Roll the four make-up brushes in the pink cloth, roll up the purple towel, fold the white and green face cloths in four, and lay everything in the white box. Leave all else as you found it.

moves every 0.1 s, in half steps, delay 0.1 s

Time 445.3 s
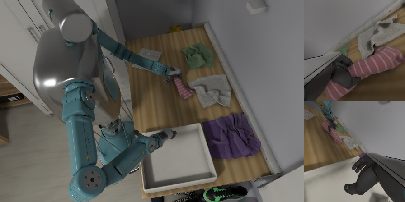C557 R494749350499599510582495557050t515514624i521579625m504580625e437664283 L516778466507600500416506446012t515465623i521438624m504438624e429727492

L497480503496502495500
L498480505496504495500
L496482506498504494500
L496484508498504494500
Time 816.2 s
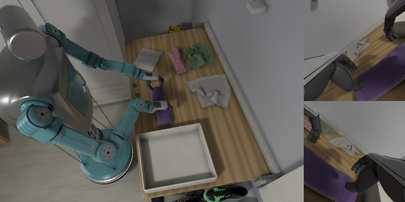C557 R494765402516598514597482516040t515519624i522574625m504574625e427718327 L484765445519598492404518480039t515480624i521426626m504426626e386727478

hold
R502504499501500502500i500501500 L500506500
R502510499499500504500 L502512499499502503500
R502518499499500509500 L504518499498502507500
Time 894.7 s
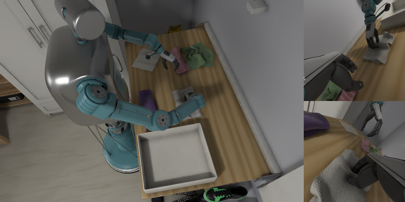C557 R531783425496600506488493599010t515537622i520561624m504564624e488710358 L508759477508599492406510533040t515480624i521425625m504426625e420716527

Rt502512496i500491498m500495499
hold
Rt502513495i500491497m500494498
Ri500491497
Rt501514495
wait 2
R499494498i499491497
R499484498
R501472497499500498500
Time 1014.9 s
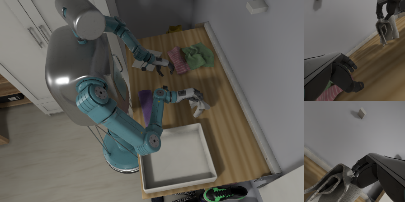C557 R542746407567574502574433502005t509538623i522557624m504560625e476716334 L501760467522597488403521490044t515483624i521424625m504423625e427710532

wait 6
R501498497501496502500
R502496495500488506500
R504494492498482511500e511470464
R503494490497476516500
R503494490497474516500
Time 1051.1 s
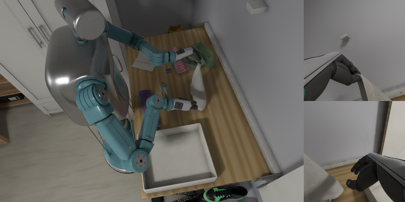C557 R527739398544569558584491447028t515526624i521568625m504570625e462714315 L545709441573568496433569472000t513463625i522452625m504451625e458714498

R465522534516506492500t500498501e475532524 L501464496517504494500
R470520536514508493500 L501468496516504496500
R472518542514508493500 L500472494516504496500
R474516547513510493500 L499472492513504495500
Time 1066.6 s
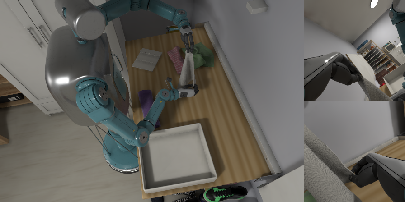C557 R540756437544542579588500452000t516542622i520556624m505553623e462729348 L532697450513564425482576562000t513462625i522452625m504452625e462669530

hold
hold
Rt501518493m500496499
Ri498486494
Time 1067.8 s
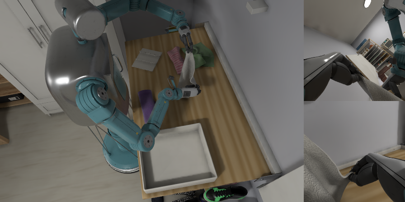C557 R541748429534559573592495461000t516542623i520555625m504552623e473720337 L533700453526564428492576565000t513462625i522452625m504452625e459671533

R510460462468486501500m501496498 L501518510503496484500
R510460462470486500500t502520491 L503516508503494484500
R508460463470486498500 L503518508503494486500
R510460462469486496500i498484493 L503516508504494488500
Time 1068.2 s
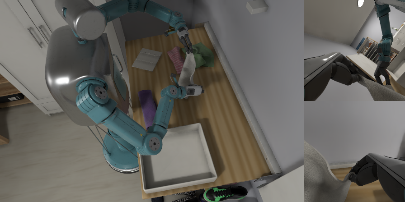C557 R543740421527574561595487473000t517543623i522555626m504552623e480710329 L533703455535563431498575566000t513462625i522452625m504452625e457674534

R511462464468488494500m500495498 L503518508504494488500
R509462467470488494500 L504516505504494488500
R508462468472486493500 L503518503504494488500
R506462468471486491500e517454475 L503516501504496488500
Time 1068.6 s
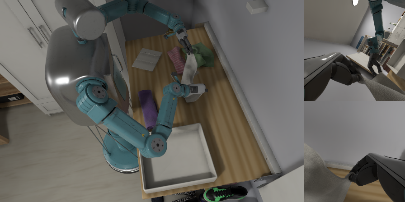C557 R545733413526585546597478486000t516543623i520555625m504552623e484701324 L534707457544561434501573569000t513462625i522452625m504452625e455677535

R504462471473484489500 L503516501504496488500
R505462473473484489500 L504514501504494488500
R505464473473484489500 L504516501505494490500
R505464473474484486500 L504516501505496490500
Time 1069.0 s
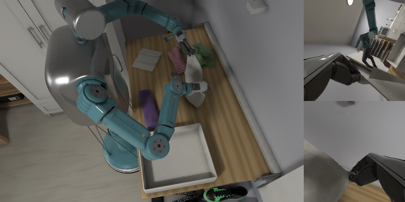C557 R546724405529591530595468504000t516543623i520555625m504552624e487693320 L536711457552559438505570571000t513462625i522452625m504452625e453680535

R504466475476484485500 L504514501505496490500
R502466476476484485500 L504514499505496490500
R503468478476484485500 L504512499503496490500
R502472482481486488500 L502512499503496490500
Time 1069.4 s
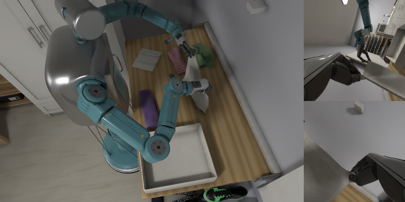C557 R547718400535592518590461519000t516543623i520555625m504551624e487687316 L537713457557557441507567573000t513462625i522452625m504452625e453682535

R502480487486490490500 L503508501
R501488491492494494500 L503506501501498497500
R501496497497498497500
L500500500
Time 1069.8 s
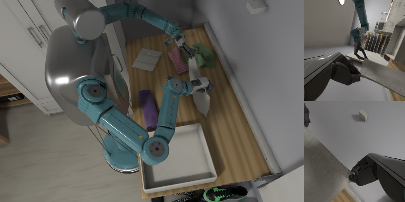C557 R548714398540591513586458528000t516543623i520555625m504551624e486685314 L537715457560556443509566574000t513462625i522452625m504451625e452684534

R500500500
hold
hold
hold
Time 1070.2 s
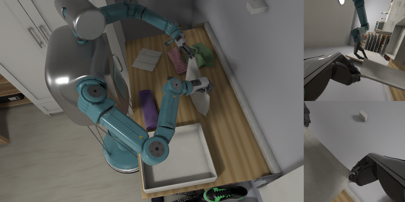C557 R548714398540591513586458528000t516543623i520555625m504551624e486685314 L537715457560556443509566574000t513462625i522452625m504451625e452683534

hold
hold
hold
hold
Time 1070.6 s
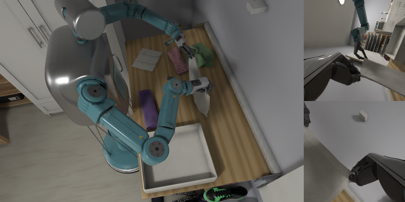C557 R548714398540591513586458528000t516543623i520555625m504551624e486685314 L537715457560556443509566574000t513462625i522452625m504451625e452683534

hold
hold
hold
hold
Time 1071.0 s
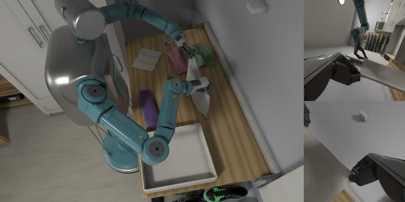C557 R548714398540591513586458528000t516543623i520555625m504551624e486685314 L537715457560556443509566574000t513462625i522452625m504451625e452683534

hold
hold
hold
hold
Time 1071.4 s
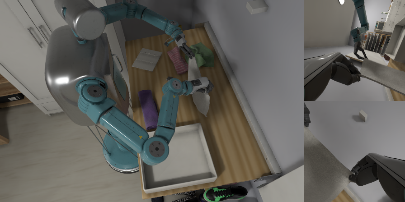C557 R548714398540591513586458528000t516543623i520555625m504551624e486685314 L537715457560556443509566574000t513462625i522452625m504451625e452683534

hold
hold
hold
hold
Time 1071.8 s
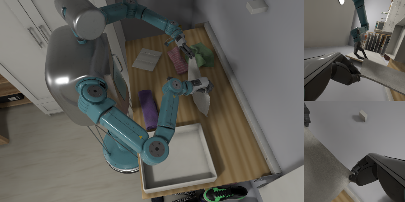C557 R548714398540591513586458528000t516543623i520555625m504551624e486685314 L537715457560556443509566574000t513462625i522452625m504451625e452683534

hold
hold
hold
hold
hold
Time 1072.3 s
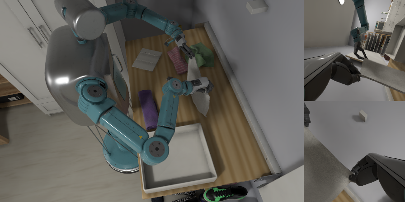C557 R548714398540591513586458528000t516543623i520555625m504551624e486685314 L537715457560556443509566574000t513462625i522452625m504451625e452683534

hold
hold
hold
hold
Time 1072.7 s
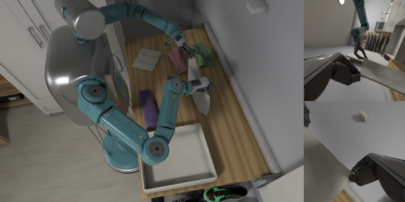C557 R548714398540591513586458528000t516543623i520555625m504551624e486685314 L537715457560556443509566574000t513462625i522452625m504451625e452683534

hold
hold
hold
hold
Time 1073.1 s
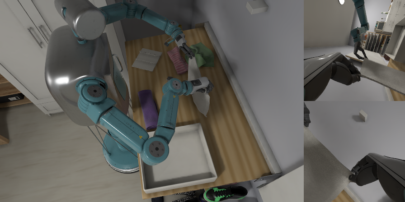C557 R548714398540591513586458528000t516543623i520555625m504551624e486685314 L537715457560556443509566574000t513462625i522452625m504451625e452683534

hold
hold
hold
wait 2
R505502496498502507500 L511502502501498497500
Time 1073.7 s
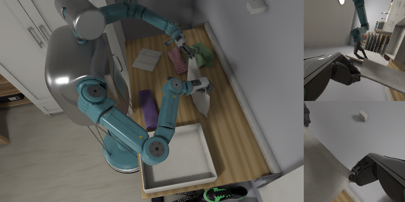C557 R548714398540591513586458528000t516543623i520555625m504551624e486685314 L537715457560556443509566574000t513462625i522452625m504451625e452683534

R509502495497504514500 L522504503502498495500
R512506492495504521500 L526508501502496495500
R510512492495504523500 L524514502502494495500
R502520493495502517500e508492506 L509522501501492497500
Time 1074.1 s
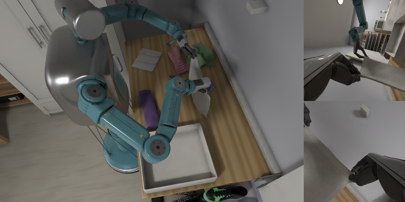C557 R549716397530595509591468527000t516543623i520555625m504551623e489683316 L541716457563555445509565575000t513462625i522452625m504451625e455685532

R494528494496502512500e503498501 L494528502501492497500
R487530494e497504497 L481530500500492500500
R482528496 L477526500500492500500
R476524494 L472524499500492500500
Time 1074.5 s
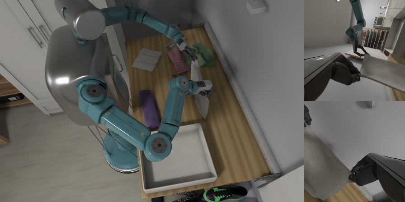C557 R547722396523597507593475527000t516543623i520555625m504551623e489684316 L539722457566554449505565576000t514462625i522452625m504451625e451690532

R474522492 L467520497500492500500
R471520491 L464518496500494500500
R469518492 L464518496502494499500
R469520492 L467520497502492499500
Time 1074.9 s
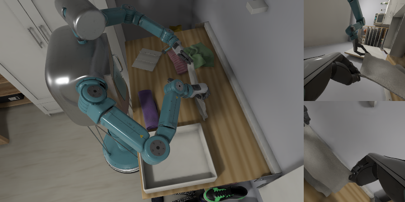C557 R542725395524597507593475527000t516543623i520555625m504551623e486686314 L534726456568554451503565576000t514462625i522452625m504451625e445693535

R472522493 L468522499500492500500
R474524492499500503500 L470522498500494500500
R476526494 L470524498500494500500
R476528494499500504500 L471526497501492502500
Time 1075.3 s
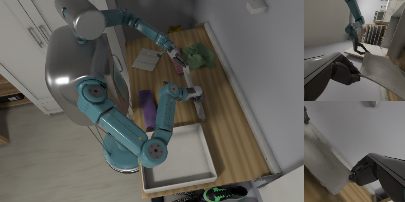C557 R536729394523597507593476527000t516543623i520555625m504551623e484688312 L527730455571554455500565576000t514462625i522452625m504451625e439698535

R476528494499500504500 L473528497503492501500
R476528494498500505500 L474528499503490501500
R478528493498500505500 L474528499503490501500
R478530493498500505500 L474528499503492501500
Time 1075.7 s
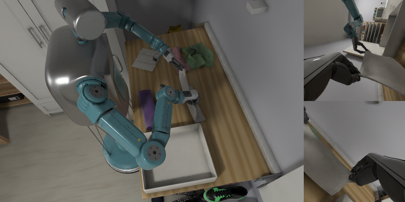C557 R531735393520598506594480527000t516543623i520555625m504551623e482690311 L522736454573555459494564577000t514461625i522452625m504451625e433703535

R478530493498500505500 L475528496503492501500
R476530494e494504496 L473528497503492501500
R476528494499502504500 L473528497501492502500
R478528493499502504500 L474528499501490502500
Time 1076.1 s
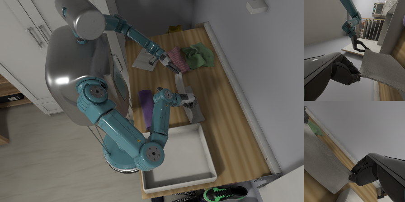C557 R526742392516599505595483527000t516543623i520555625m504551623e481691311 L516742453574557464489563577000t514461625i522452625m504451625e426709533

R478530493498500505500 L474528499501490502500
R476530494 L474528499503492503500
R476528494499500503500 L475528496501492504500
R478528493499500503500 L475528496501490502500
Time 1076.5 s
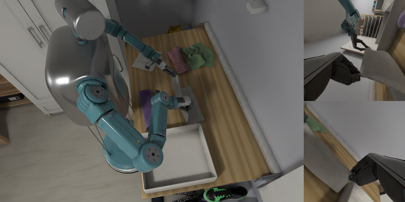C557 R521748392514599504595486528000t516543623i520555625m504551623e479694310 L511748452575558469484562577000t514461625i522452625m504451625e419714530

R478530493499500504500 L474528499501490502500
R476530494499500504500 L474528499501492504500
R478528493497500503500 L476528498501492504500
R483524493 L480522499501492504500
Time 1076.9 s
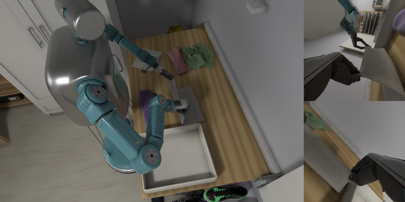C557 R517753391511599504595488528000t516543623i520555625m504551623e477696310 L507753451575560472479562576000t514461625i522452625m504451625e412719525

R487518494499500503500 L485516501501494502500
R492510494 L492508503
L499504503500498500500
hold
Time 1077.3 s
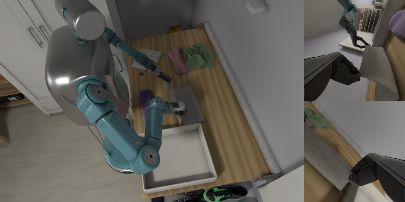C557 R515756390510599503595490528000t516543623i520555625m504551623e476697310 L504756450575561475476561575000t514461625i522452625m504451625e409721523

hold
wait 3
R508500499 L506498504
R517498500 L515498507501500502500
R529498503499502503500 L527498510499502503500
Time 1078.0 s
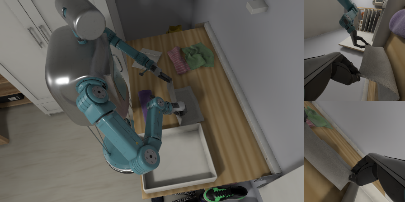C557 R516756391510599503595490528000t516543623i520555625m504551623e476697310 L505756450575561475476561575000t514461625i522452625m504451625e410720524

R535498502 L533498509498504505500
R537498504499500503500 L536498511498506505500
R537500504498500505500e519490512 L536498511498506505500
R537504504e520490514 L536504511496506506500
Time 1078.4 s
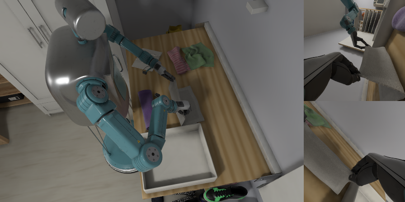C557 R523755392507600502596492528000t516543623i520555625m504551623e480696313 L511756452573562471477562575000t514461625i522452625m504451625e420717526

R536510504499500503500 L536510511494506508500
R535516502499500503500 L536516511495508510500
R535520502499500503500 L534518511495508510500
R533522503499500504500 L534520511495508510500
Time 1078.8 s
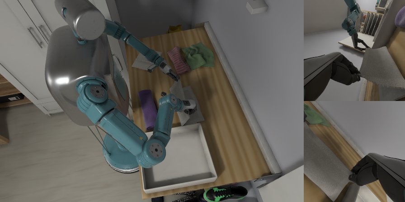C557 R531758393504600501596495528000t516543623i520555625m504551623e483696317 L519759453567565464477564574000t514461625i522452625m504451625e430713527

R530522502 L531522510495508510500
R529522503499500503500 L531522510496508512500
R526526501497500503500 L529524511496508512500
R526528501 L529526509495508510500
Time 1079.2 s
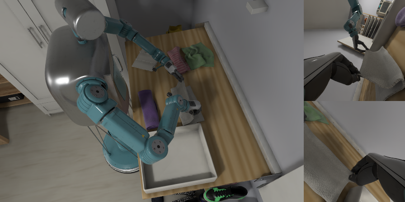C557 R536763394502600500596498528000t516543623i520555625m504551623e485697321 L525763454559569457477565573000t514461625i522452625m504451625e440710525

R523530500499500503500 L527528510495506510500
R522530501 L524528508497506510500
R520530501 L522530509498508511500
R517532500 L522532507498508511500
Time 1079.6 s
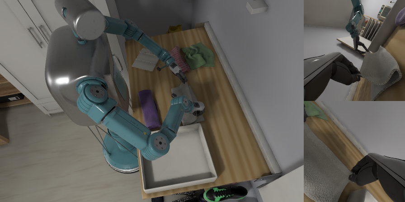C557 R541768395500600500596500528000t516543623i520555625m504551623e486699325 L530768455553570453477566572000t514461625i522452625m504451625e449710519

R516534498 L520532508499508509500
R512530498 L515526505498506507500
R508522499 L510520505499504504500
R504512499
